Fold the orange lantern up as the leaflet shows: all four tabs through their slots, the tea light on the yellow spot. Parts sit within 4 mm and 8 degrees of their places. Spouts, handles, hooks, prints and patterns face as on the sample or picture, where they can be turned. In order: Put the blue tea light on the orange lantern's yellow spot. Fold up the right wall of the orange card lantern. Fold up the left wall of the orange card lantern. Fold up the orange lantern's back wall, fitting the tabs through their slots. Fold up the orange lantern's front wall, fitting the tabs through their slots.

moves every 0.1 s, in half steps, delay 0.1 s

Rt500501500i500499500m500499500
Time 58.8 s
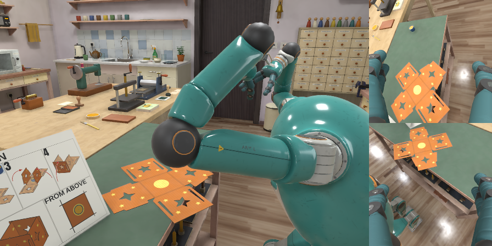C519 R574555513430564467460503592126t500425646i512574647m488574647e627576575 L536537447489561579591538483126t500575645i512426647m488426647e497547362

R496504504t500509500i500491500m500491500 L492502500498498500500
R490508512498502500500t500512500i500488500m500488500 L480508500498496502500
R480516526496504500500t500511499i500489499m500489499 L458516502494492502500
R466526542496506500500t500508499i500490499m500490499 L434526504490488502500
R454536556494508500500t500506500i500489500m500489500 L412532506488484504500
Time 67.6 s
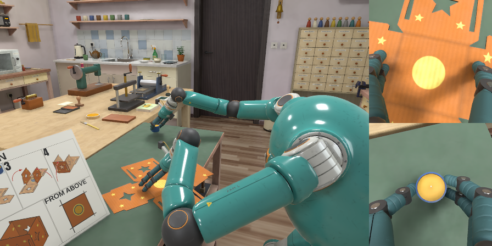C519 R464615568448579531551500586038t500472645i512528647m488528646e565590562 L480622456458581540572504569126t500575646i512426647m488426646e500598361

L500508500
L502508502500496498500
L506508504500490498500m500502501
L510508508500482500500
L514506514500474500500
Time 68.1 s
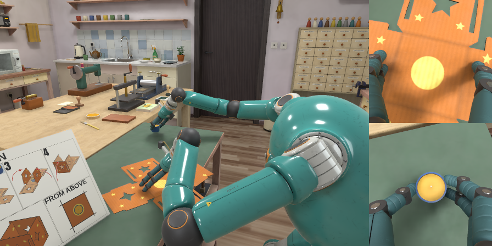C519 R464615568448579531551500586038t500472645i512528647m488528646e565590562 L480622456457582539570503571126t500574646i512426647m488424646e500598362

L518506520500468498500t500500499m500504502
L520506522498466498500m500505502
L522506520498464500500m500507503
L522506520500462500500t500501500
L522506522500462500500m500507503
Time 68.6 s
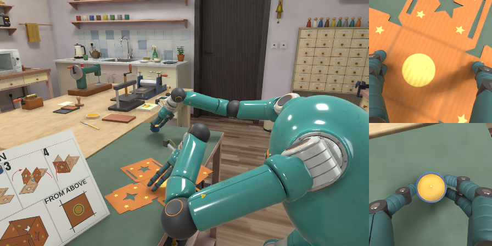C519 R464615568448579531551500586038t500472645i512528647m488528646e565590562 L484622460448582526548503587126t500575645i512426647m488424646e498601376

L520506522500462498500
L522504522500464498500m500508503
L522504522500464500500t500499501m500509503
L522506522500462500500
L522504522500462498500m500510503
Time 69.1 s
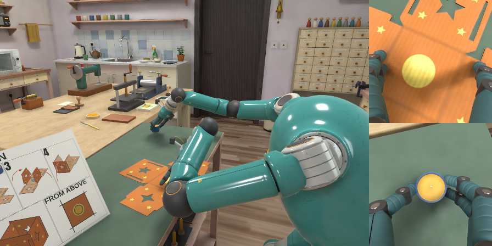C519 R464615568448579531551500586038t500472645i512528647m488528646e565590562 L489622465442581508518503598126t500576645i512426647m488424646e497597393

L522506522502462498500
L522506520502462498500t500497501
L522506520502466498500
L518506518502470498500m500510504
L514504512502478498500t500496502
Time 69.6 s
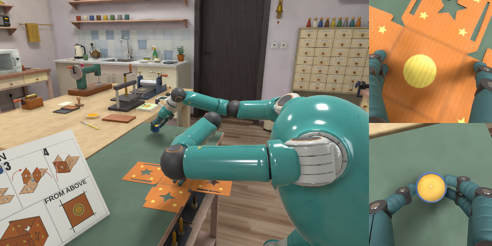C519 R464615568448579531551500586038t500472645i512528647m488528646e565590562 L494622470443581489486503599126t500577645i512426647m488425646e496580408

L510504508502486500500
L506506506502492500500
Lt500497501
Lt500497501
hold
L502506502502496498500
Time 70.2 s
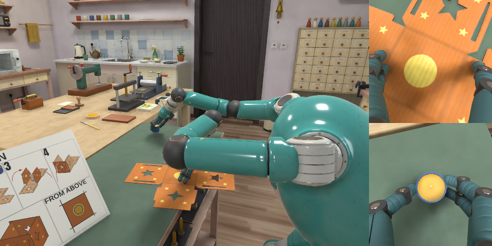C519 R464615568448579531551500586038t500472645i512528647m488528646e565590562 L496622471444581483475503597126t500575646i512426647m488426647e497576413

L502504502500494498500m500510503
L502502504500490498500
L500502508500484500500m500509503
L498504510500480500500
L498504512500478500500m500506502
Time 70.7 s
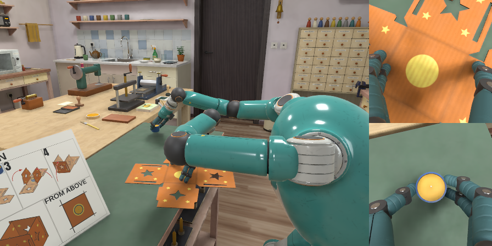C519 R464615568448579531551500586038t500472645i512528647m488528646e565590562 L496622472446581478467504594126t500575646i512426647m488429647e498575415

L498504512500476500500
L498506508500482500500m500505502
L498506504502488500500m500504501
Lt500497500
L500506502500496498500t500498500m500503501
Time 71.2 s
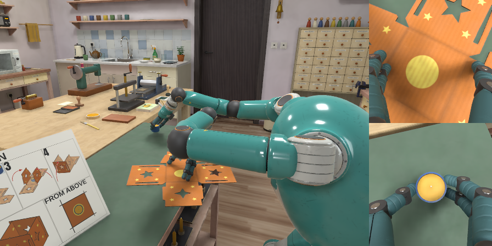C519 R464615568448579531551500586038t500472645i512528647m488528646e565590562 L495622474450581471454504589126t500574646i512426647m488428647e500572420

hold
Lm500503501
L500500500500500500500t500494500i500504500m500501500
L500494500t500487500i500512500m500499500
L502486500500498500500i500512500e500474502
L500470500t500491500i500511500e500454502
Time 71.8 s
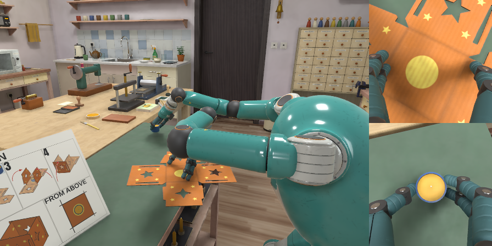C519 R464615568448579531551500586038t500472645i512528647m488528646e565590562 L495621474450581471454504589121t500568646i512432647m488428647e500571420

L500456500t500494500i500511500m500499500e500446498
L500462500500500498500t500495500i500511500e502454500
L500474502t500496500i500511500e502466498
L500486500t500496500i500511500
L500494500t500495500i500504500
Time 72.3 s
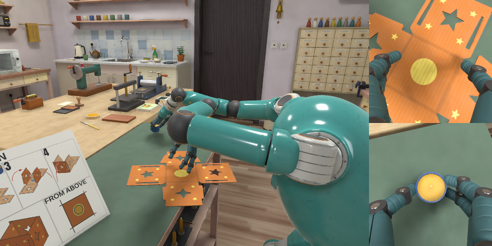C519 R464615568448579531551500586038t500472645i512528647m488528646e565590562 L496613474450582471453504588101t500556646i512450647m488426647e500560420

Lt500495500i500504500
Lt500495500
Lt500495500
R500494500 L500496500t500496500
R500480500e502470504 L500484500500500502500t500496500e504482500
